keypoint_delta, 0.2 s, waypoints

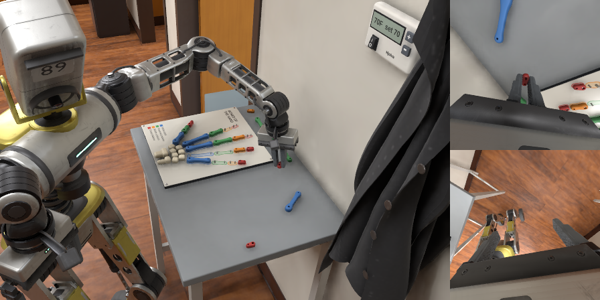R -275 615 402, 0 100 0, -37 0 -93, 110. L 182 849 991, 15 99 -3, -90 15 40, 13. Base. Camera 910, 1 63 78, 100 -1 0

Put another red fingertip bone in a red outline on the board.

R499500500 L474499554502498500474505502 B500500500
